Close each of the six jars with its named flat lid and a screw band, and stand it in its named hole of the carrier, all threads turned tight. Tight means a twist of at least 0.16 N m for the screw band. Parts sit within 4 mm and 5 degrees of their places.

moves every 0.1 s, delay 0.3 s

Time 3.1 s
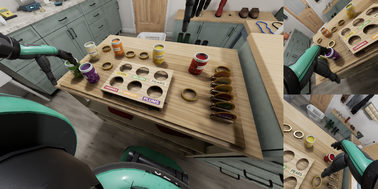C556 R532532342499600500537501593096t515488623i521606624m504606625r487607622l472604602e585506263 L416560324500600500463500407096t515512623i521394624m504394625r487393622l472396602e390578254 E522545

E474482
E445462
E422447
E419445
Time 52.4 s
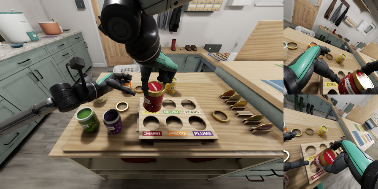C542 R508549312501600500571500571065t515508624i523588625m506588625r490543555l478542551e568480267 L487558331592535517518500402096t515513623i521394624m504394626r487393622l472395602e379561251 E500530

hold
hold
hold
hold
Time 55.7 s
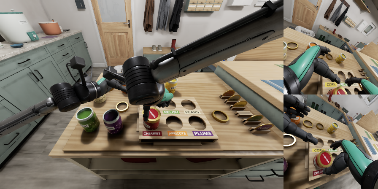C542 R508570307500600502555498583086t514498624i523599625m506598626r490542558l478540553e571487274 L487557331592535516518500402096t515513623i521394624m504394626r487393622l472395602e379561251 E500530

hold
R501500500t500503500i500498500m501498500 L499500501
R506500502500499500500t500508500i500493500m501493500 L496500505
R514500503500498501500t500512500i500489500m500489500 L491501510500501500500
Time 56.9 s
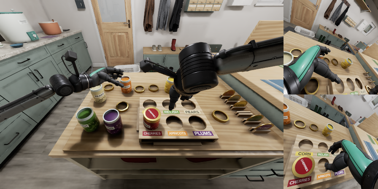C542 R531567312496600502546500589038t515520624i523573626m506573626r490540566l479539559e596494264 L472560349593534513514499401096t515513623i521394624m504394626r487393622l472395602e378554253 E500530

R560500513500493501500i500498499 L456506520501503500500
R560500514500493502500t500506499i500497499m500496499r500500498l500500499 L457505501501502500500
R560500513501493502500t500501500i500499500m500501500r499500500l500500501 L466504485501502500500
R560500513501493502500t500504499i500498500m500499500l500501500 L476503478
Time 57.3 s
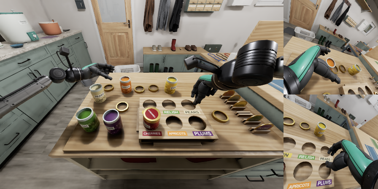C542 R555567318493600502536501593026t515525624i523566626m506566625r490540566l479539559e618516246 L455562366593534510511499401096t515513623i521394624m504394626r487393622l472395602e382557258 E500530

R560500513501492501500t500500501i500501500m500501500r500500501l500500501 L478504475500501500500
R559500514501492501500 L473506475499501500500
R558501513501493501500t500499500 L465510480500502500500
R558501513501493502500m500500501 L458513488500503500500
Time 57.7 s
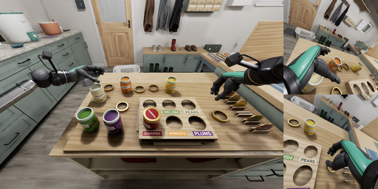C542 R580568324489599502526501596021t515529624i523564625m506565625r490540566l479539559e625531230 L442564361594534509509501400096t515513623i521394624m504394626r487393622l472395602e379558252 E500530

R557503513500493502500 L458515498500503499500
R555505514500493501500 L464513505e504507507
R552509513501493501500 L474511508
R550511512501493501500 L483507506500501500500
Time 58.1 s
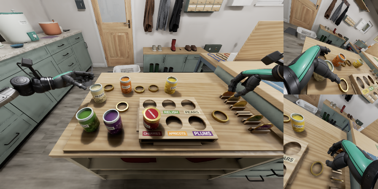C542 R604568329486599501516501599022t515528624i523565625m506565625r490540566l479539560e625536223 L427568354594534506507500400096t515513623i521394624m504394626r487393622l472395602e374556243 E500530

R545511510501494501500 L492504503
R538510508501495500500
R527509506501496500500
R518506504
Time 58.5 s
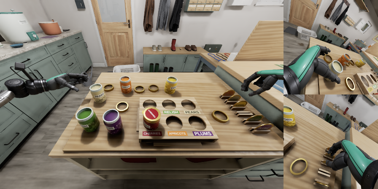C542 R625572334483599500506501600022t515528624i523565625m506565626r490540566l479539560e625534226 L417572356594533505505500400096t515513623i521394624m504394626r487393622l472395602e376559245 E500530

R509503502500499500500
hold
R500500500
hold
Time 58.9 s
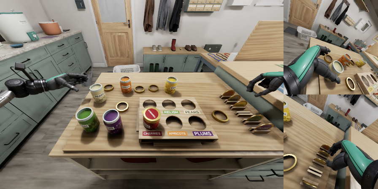C542 R636575337482598500501500600022t515528624i523565625m506565626r490540566l479539560e625532231 L417572356594533504505500400096t515513623i521394624m504394626r487393622l472395602e376559246 E500530

R500501501 L500500500
R499504505 L503504500
R498507510 L507509500
R496512516 L513517500500500501500
R495516521 L518523501
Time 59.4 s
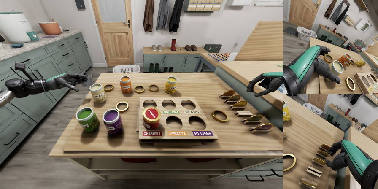C542 R636576337482598500501500600022t515528624i523565625m506565626r490540566l479539560e625532232 L417572357594533505505500400096t515513623i521394624m504394626r487393622l472395602e376559246 E500530

R495519518 L521527501
R496518512 L522526501
R497517505 L519523500
R497517501 L516518500
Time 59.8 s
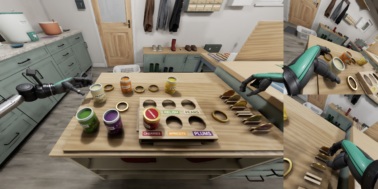C542 R635581344482598500501500600022t515528624i523565625m506565626r490540566l479539560e623530238 L423580357594534505505501400096t515513623i521394624m504394626r487393622l472395602e378562246 E500530

R497515499 L513514500
R498512500 L511510500
R499507500 L506505500
hold
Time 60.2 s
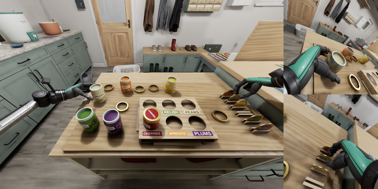C542 R633589346482598500501500600022t515528624i523565625m506565626r490540566l479539560e622530242 L430589357594534505505501400096t515513623i521394624m504394626r487393622l472395602e380567247 E500530

hold
hold
L500500500
Rt500502500i500499500m500496499 Lt500497501i500507501m500503500r500503500l500502501
Rt500504500i500497500m500494499 Lt500495502i500509502m500505500r500505500l500503502
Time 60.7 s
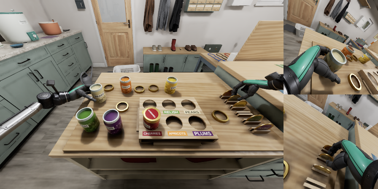C542 R633591346482598500501500600022t515528624i523565625m506565626r490540566l479539560e622531242 L432591357594534505505500400096t515513623i521394624m504394626r487393622l472395602e381569247 E500530

Rm500494500 L500499500i500508501
Rt500504500i500496500m500495500 Lt500496501i500506500m500504500r500504500
Rt500503500i500496500m500496500 Lt500494500m500504500r500505500l500503502
Rt500503500m500495500 Li500504500m500504500l500503502
Rt500503500i500496500m500495500 Lt500496500i500505500m500504500r500505500l500503502
